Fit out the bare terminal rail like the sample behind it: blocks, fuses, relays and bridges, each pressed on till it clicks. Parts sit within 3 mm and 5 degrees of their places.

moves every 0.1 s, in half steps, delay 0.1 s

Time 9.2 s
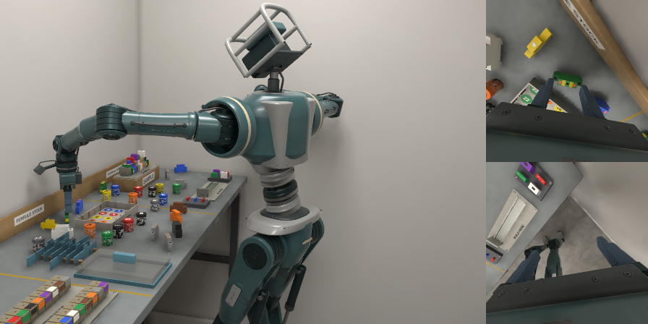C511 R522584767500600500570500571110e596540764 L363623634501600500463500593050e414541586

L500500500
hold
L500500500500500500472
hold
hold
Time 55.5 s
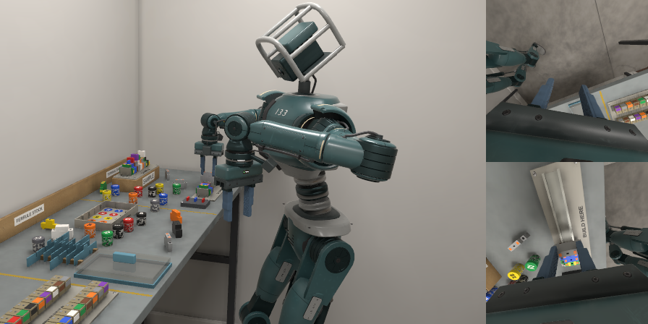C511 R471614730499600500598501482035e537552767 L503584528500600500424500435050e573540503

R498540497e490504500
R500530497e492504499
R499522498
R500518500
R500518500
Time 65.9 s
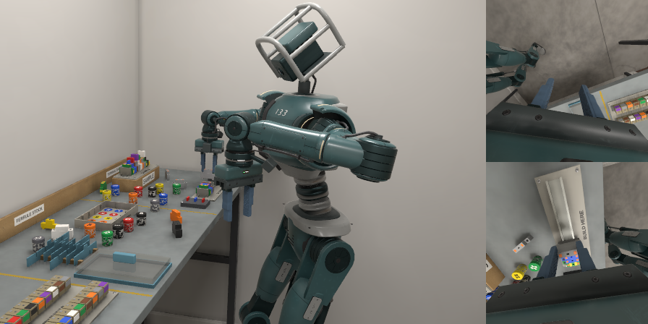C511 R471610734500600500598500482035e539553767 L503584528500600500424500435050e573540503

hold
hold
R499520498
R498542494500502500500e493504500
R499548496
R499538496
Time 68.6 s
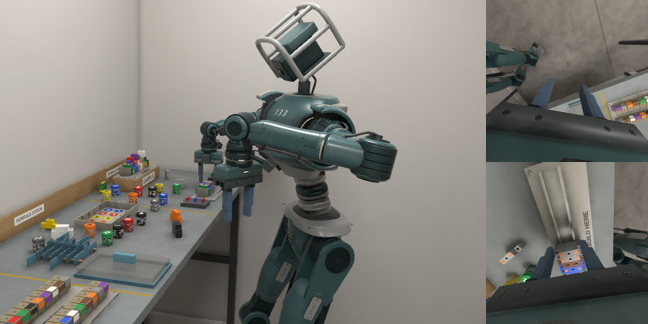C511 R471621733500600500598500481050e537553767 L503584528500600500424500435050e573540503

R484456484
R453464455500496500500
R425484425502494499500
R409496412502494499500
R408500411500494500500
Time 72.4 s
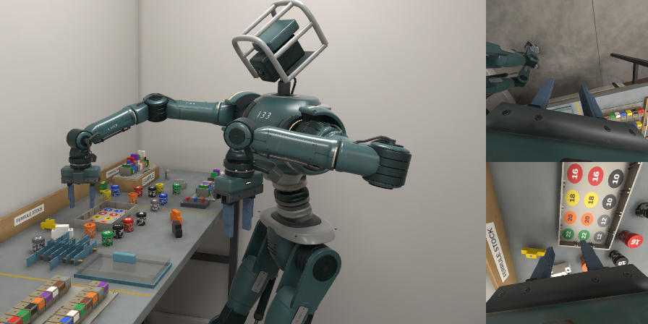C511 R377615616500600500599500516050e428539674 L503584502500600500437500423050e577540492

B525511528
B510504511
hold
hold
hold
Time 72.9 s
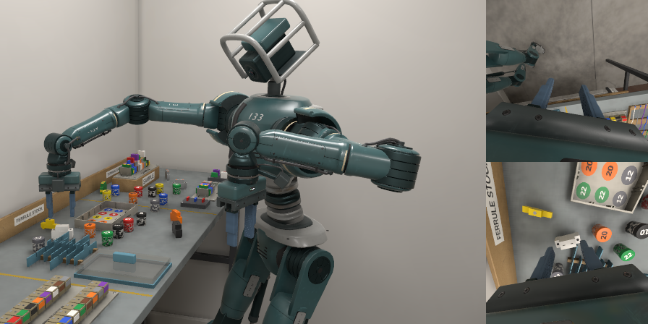C511 R372615598500600500598500522050e415539655 L505583493500600500442500419050e579540486

hold
hold
R500500500
hold
hold
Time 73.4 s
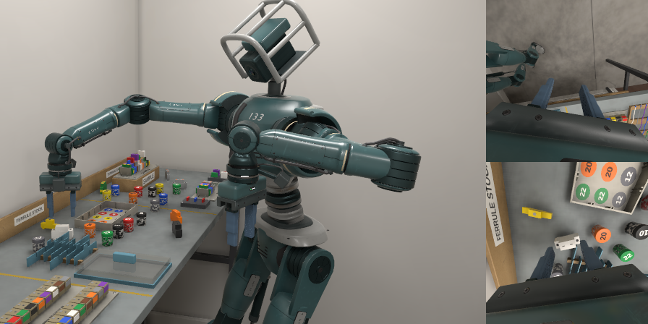C511 R372615598500600500598500522050e416539655 L505584493500600500442500419050e579540486

hold
R500504500
R499520496500498500500
R501538492
R500546493500498500500
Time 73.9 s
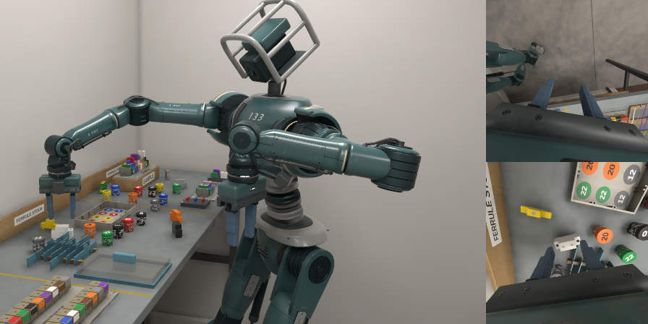C511 R372619597500600500597500523050e416541654 L505584493500600500442500419050e579540486

R500542497
R500526500
hold
R500500500
hold
hold
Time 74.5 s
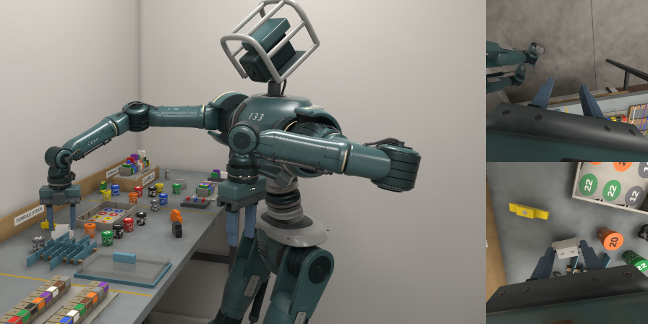C511 R372625597500600500597500523050e416544653 L505584493500600500442500419050e579540486

hold
R500500500500500500472
hold
hold
hold
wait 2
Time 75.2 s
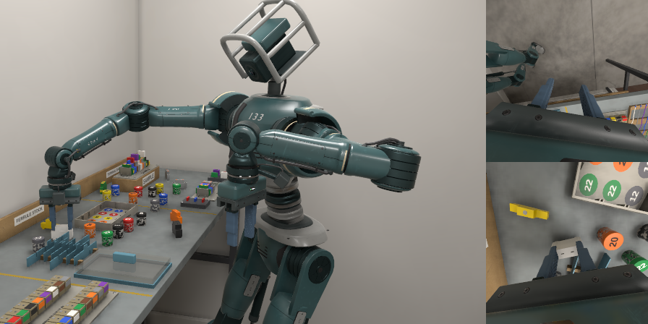C511 R372625597500600500597500523035e416544653 L505584493500600500442500419050e579540486

R500486500
R500458500
R508432511
R523418536
R540430564
R555460589500500500500
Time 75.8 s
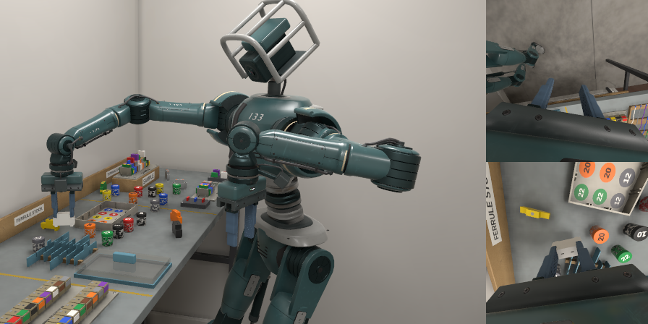C511 R374613600500600500597500523035e416537659 L505584493500600500442500419050e579540486

R564488602e526480621
R566500605e534486615
R569502608
R569502608502498499500
R569504608
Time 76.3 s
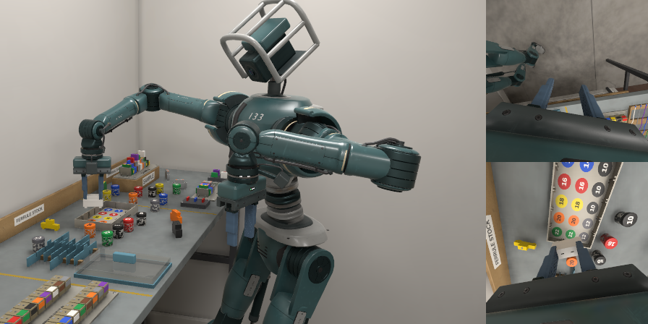C511 R389608625499600499597501524035e423532689 L505584493500600500442500419050e579539486

R566502605
R566502605
R566502608
R567502609
R568502607
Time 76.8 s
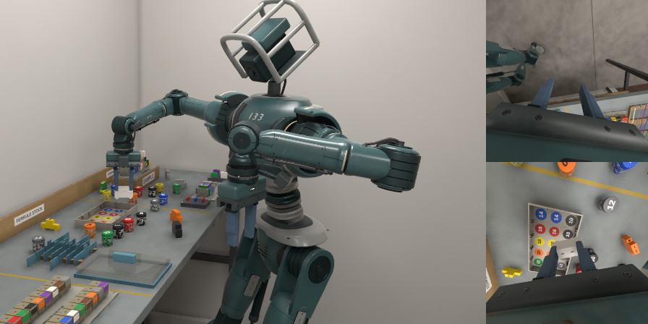C511 R407608652499600500597501524035e444540717 L505584493500600500442500419050e579539486

R558502593e615558559
R545502571
R525502543500498500500
R511502519
hold
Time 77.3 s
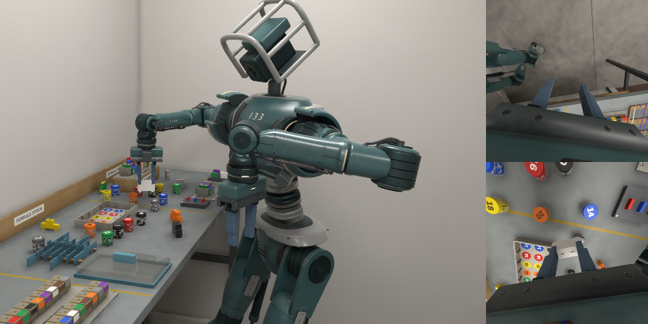C511 R420608673499600500597501524035e469552730 L505584493500600500442500419050e579539486

hold
B500500499
B497498491
B492494477
B485489461
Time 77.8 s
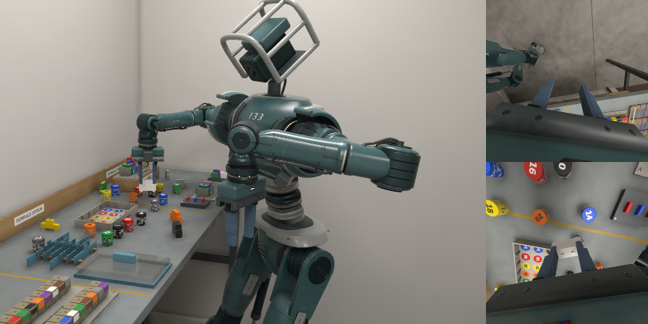C511 R422608676499600500597501523035e473553734 L503584493500600500441500419050e577539486

B480486447
B476483435
R501500502 B474482428
B473482427
B474483431
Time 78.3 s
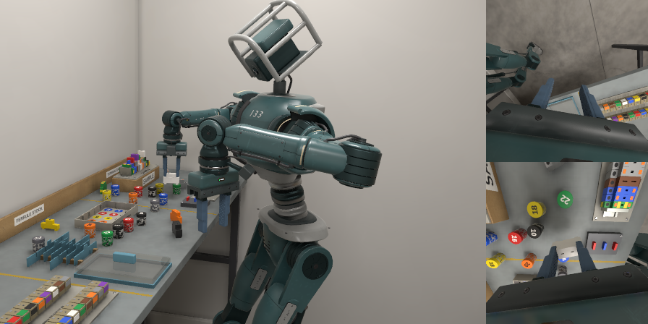C511 R441608706499600500600501505035e501553752 L487584512500600500427500432050e559539490

B477484437
B481487448
B486491462
B492495478
hold
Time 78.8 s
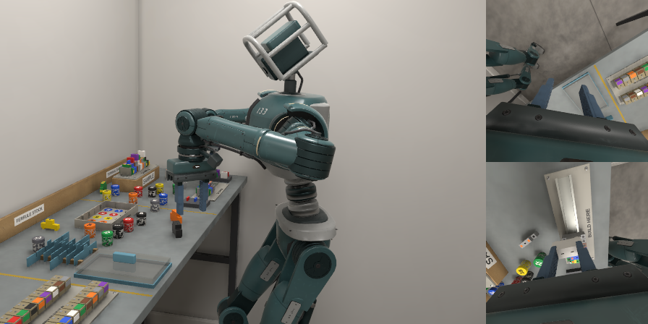C511 R470608736499600500599501483035e540553768 L474583536500600500414500449050e538539500

hold
hold
hold
hold
hold
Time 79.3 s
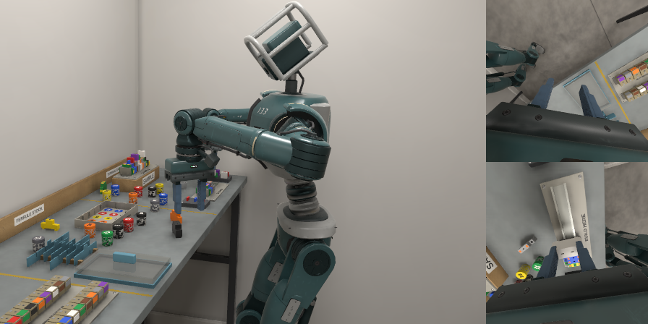C511 R471608736499600500598501483035e539553768 L473584536500600500414500450050e538539500

hold
R506510501
R508524501500502500500
R508538501
R503544500
R499544498
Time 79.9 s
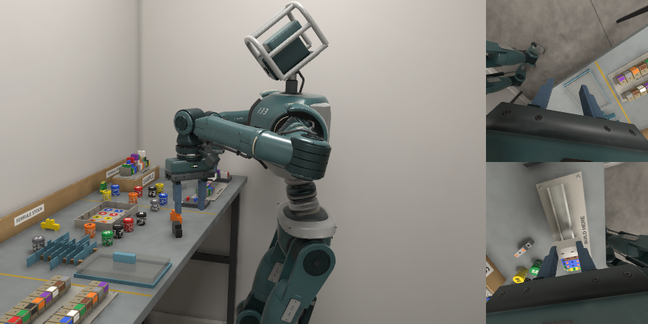C511 R472612736499600500598501482035e541553768 L473584537500600500414500450050e538539500

R498538497
R499530498
R500524500
R500518500e492484503
R500518503
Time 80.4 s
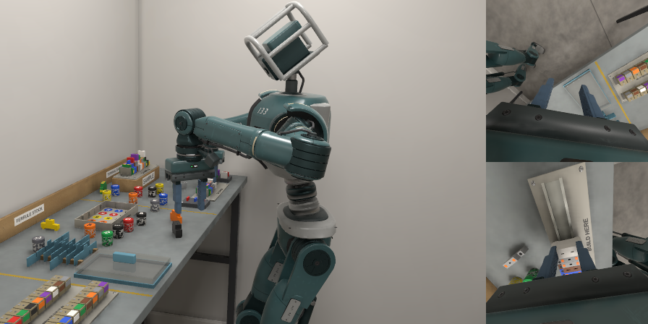C511 R472622736499600499598501482035e539551768 L473584537500600500414500450050e538539500

R501522502
R501528502
R500528503
hold
hold
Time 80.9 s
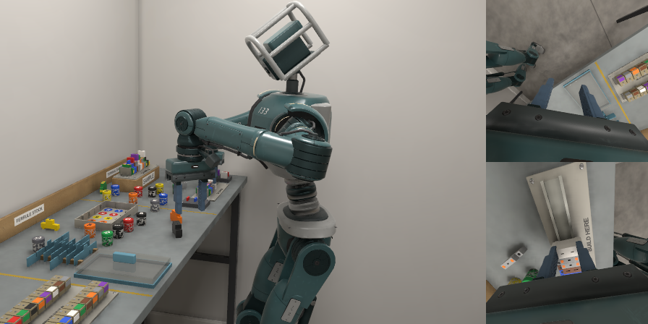C511 R472622736499600500598501482035e537549768 L474584536500600500414500450050e538539500

hold
R502516503
R502506503
R502500503
R500496503
hold
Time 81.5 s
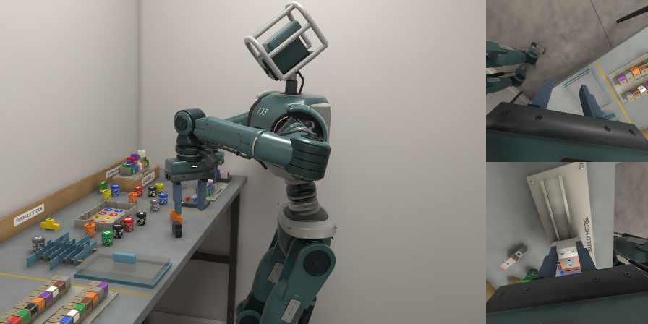C511 R472622736499600500598501482035e537549768 L473584536500600500414500450050e538540500

hold
hold
R500496503500500500515
hold
R501496502
hold
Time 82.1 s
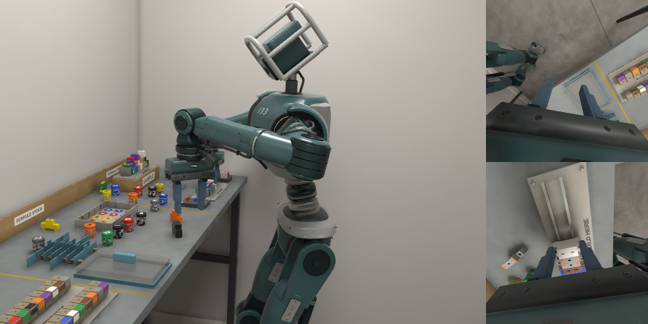C511 R472622736499600500598501482050e537549768 L473583537500600500414500450050e538539500

R499496498
R498476494500502500500
R496458481500506500500
R489464442500514500500
R481482403500522500500
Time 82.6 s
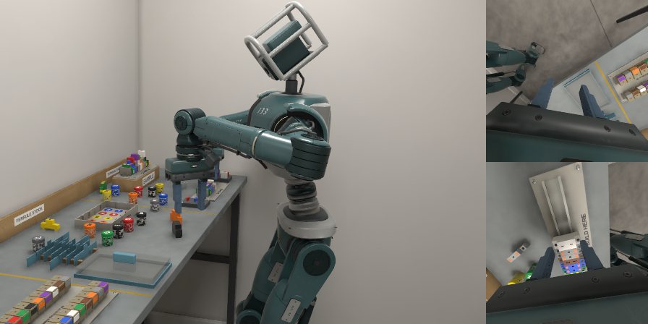C511 R471616733499600500598501479050e538549768 L473584537500600500414500450050e538539500

R477494384499526498500
R478498381499528498500
R476500380499528498500
R475500381500528500500e356468452
R473500382500528500500e359466438
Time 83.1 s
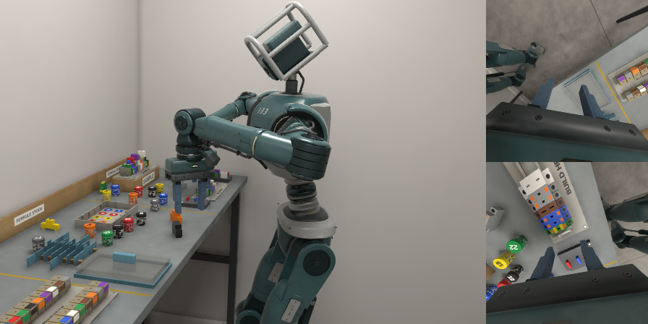C511 R465615703500600500590500457050e508542766 L473584537500600500414500450050e538539500

R474498384500528500500
R475500381499528498500
R476502382500528500500
R475500381498528501500
R475498381498528501500e418496394
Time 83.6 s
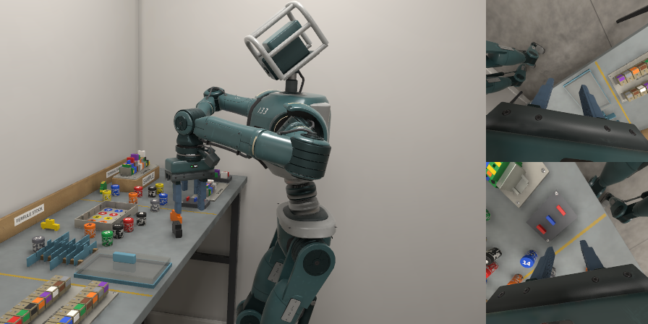C511 R459615672500600501577500436050e475537745 L473584537500600500414500450050e538539500

R474498384500528500500
R476500385500528500500
R482500408498522501500
R487500436498514501500
R493500469
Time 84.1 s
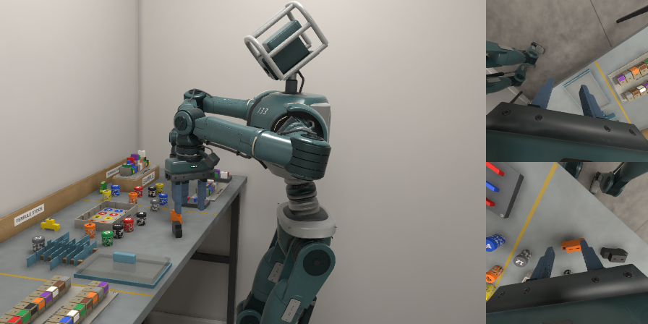C511 R453615643500600500560500420050e457538715 L473584536500600500414500450050e538539500

R498500490500502500500
hold
hold
R499520498498500501500
R498540497
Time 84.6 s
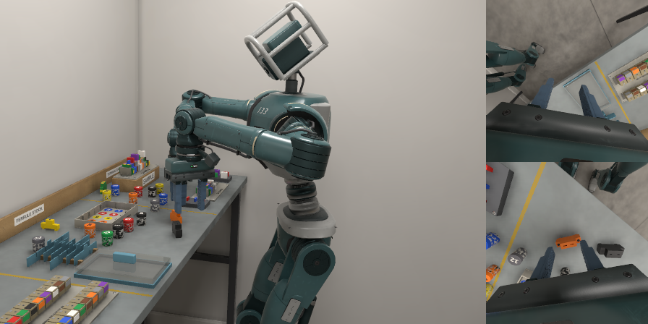C511 R452616642499600500559500419050e456539714 L473584537500600500414500450050e538539500

R499548498
R499542498
R500526500
hold
hold
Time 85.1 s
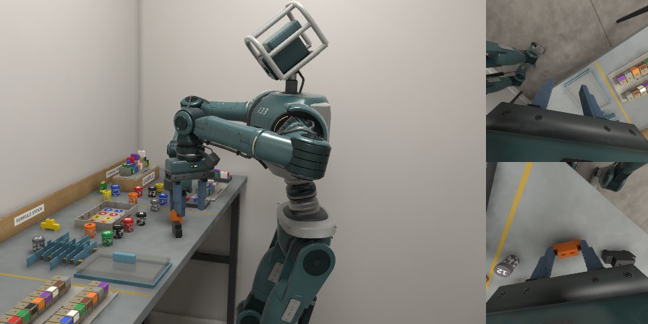C511 R452624641500600500559500419050e456544712 L473584537500600500414500450050e538539500

hold
hold
hold
R499500498
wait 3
R500500500499500498472
hold
hold
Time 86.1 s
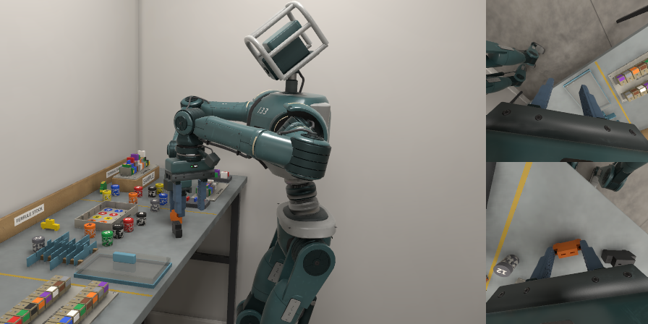C511 R452624641500600500559500419048e456544712 L473584537500600500414500450050e538539500

hold
R500500500
hold
R500484500
R500458500e501468502
R503432515500496500500e508452521
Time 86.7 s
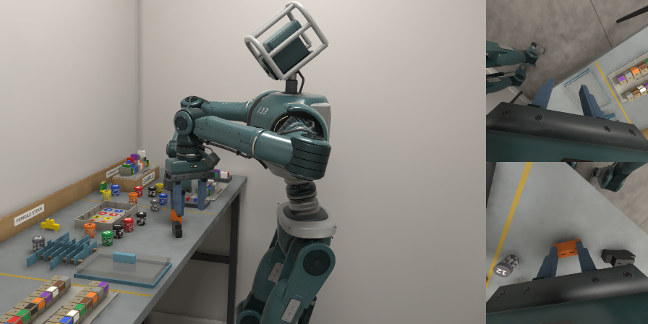C511 R452623641500600499559499419035e456543713 L473584537500600500414500450050e538539500

R510420542500490500500e520452549
R517432576500484500500
R521464603500478500500
R524488618500476500500
R526500624502474499500
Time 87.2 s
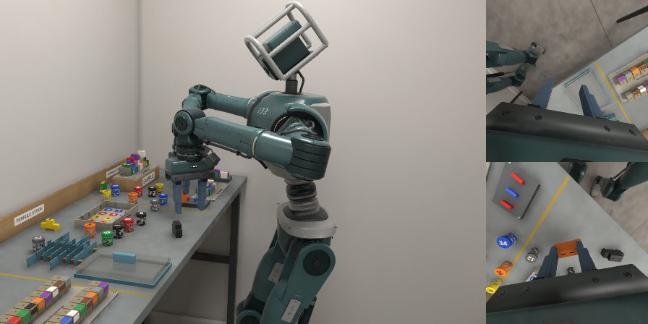C511 R455608655500600499567499426035e463534728 L473584537500600500414500450050e538539500

R527502623502474499500
R525500622502472499500e604508603
R526500624500474500500e619512592
R525500622500474500500e628520581
R525502622500474500500
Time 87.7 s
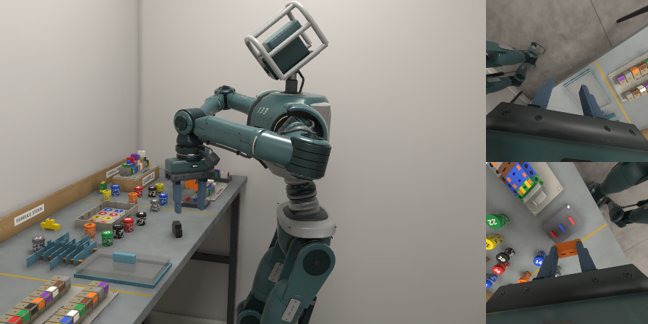C511 R461607687500600499583499444035e488536756 L473584537500600500414500450050e538539500

R525500622500474500500
R525502622503472500500
R526500624503472500500
R526500624502474499500e625540507
R523500623500474500500
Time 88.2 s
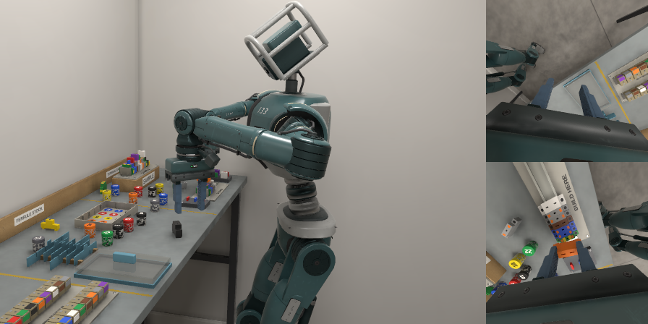C511 R468608719500600499594500465035e524545769 L473584537500600500414500450050e538539500

R519508604501476502500
R516518575503484500500
R507518541503492500500
R502510516500496500500
hold
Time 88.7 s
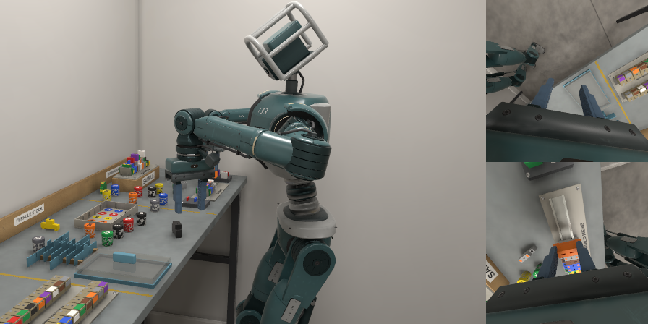C511 R473610742500600500598500481035e543550768 L473584537500600500414500450050e538539500

hold
hold
R497520495
R497540492
R498548494
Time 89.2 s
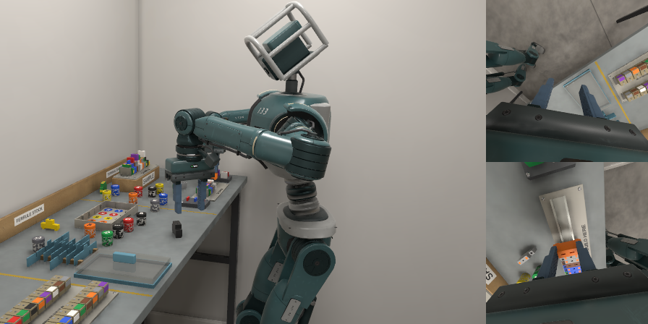C511 R473613742500600500598500482035e543550768 L473584537500600500414500450050e538539500

R499540496
R498530497
R499522498
R500518500
R498518501e494506499
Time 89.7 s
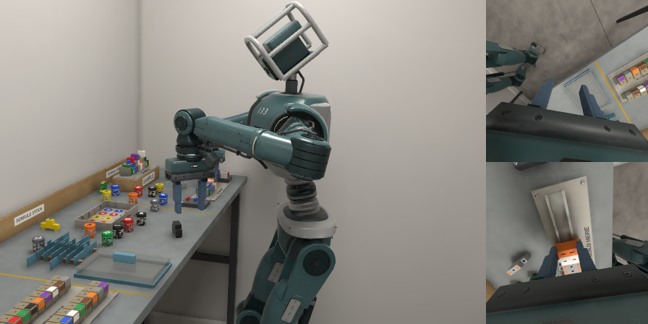C511 R473622741501600500598499482035e540549768 L473584537500600500414500450050e538539500

R498524501
R498530501
hold
hold
hold
R498516501
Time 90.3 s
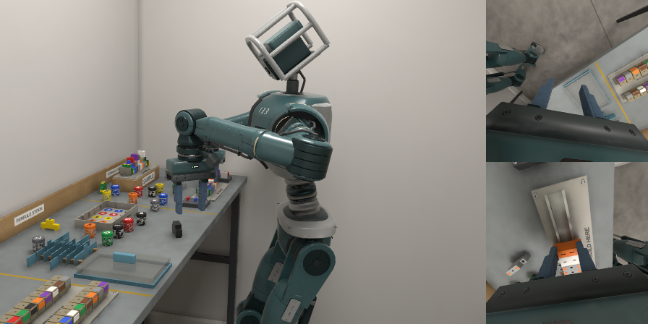C511 R473622740500600500598500482035e540549768 L474584536500600500414500450050e538539500

R498506501
R498500501
R498496501
hold
hold
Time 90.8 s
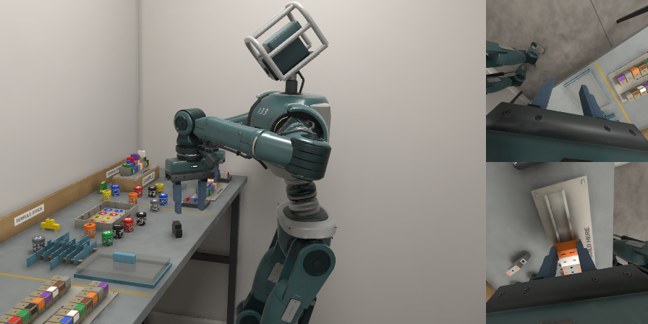C511 R473622740500600500598500482035e540549768 L473584536500600500414500450050e538540500

R498494501500500500515
hold
hold
hold
R497498500
R493478500499498498500
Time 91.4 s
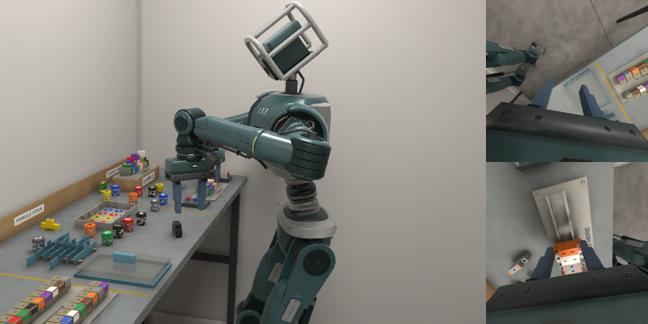C511 R473621741500600500598500482050e540549768 L473584537500600500414500450050e538539500

R478458501498492501500
R441464503498478501500
R403482505500464500500
R380496504500456500500
R382500502501458502500
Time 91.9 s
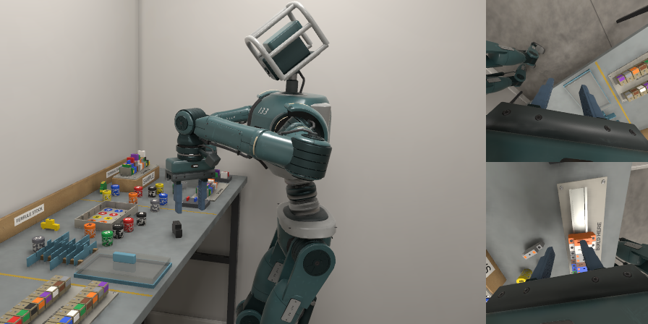C511 R461615741500600499600500496050e530546769 L473583537500600500414500450050e538539500

R406500502500466503500
R433500503500476503500
R465500503501486502500
hold
R500500500500500500500
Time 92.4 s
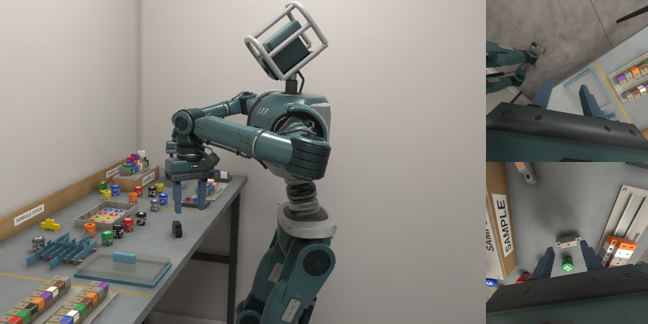C511 R440615742500600500597500523050e509542766 L473584537500600500414500450050e538539500

hold
hold
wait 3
R501502502
hold
hold
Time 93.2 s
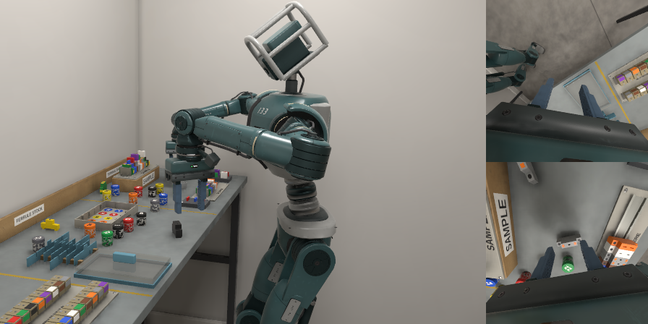C511 R440615742500600500597500523050e509542766 L473584537500600500414500450050e538539500

hold
R503520498
R506538498
R504548499e490500497
R500542500e488496496 Le500498500
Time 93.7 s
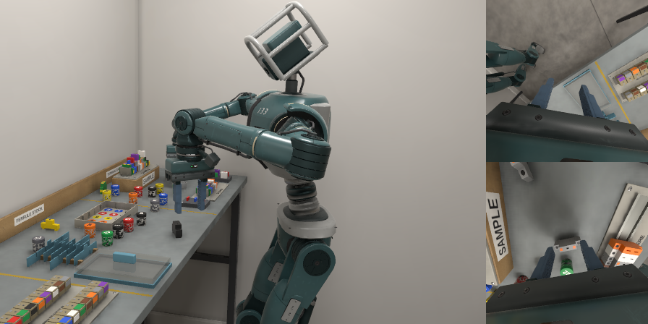C511 R441620742500600499597500523050e509543766 L473584537500600500414500450050e538539500

R500526500
hold
hold
hold
R500500500500500500472
hold
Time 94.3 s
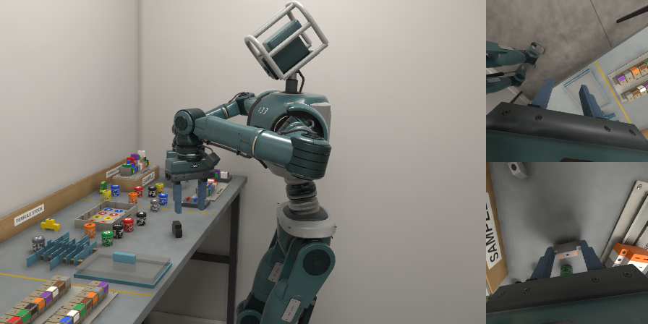C511 R441625742500600500597500523050e507542765 L473584537500600500414500450050e538539500

hold
hold
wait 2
R500496500
R500474500
R503448500
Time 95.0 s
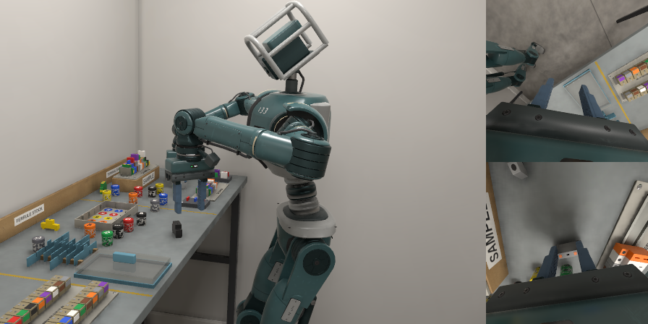C511 R441624742500600500597500523035e507542765 L473584537500600500414500450050e538539500

R523426501500506500500
R548422505500516500500
R580444510500528500500
R602474514502536499500e610534511
R612494514502542499500e619546502
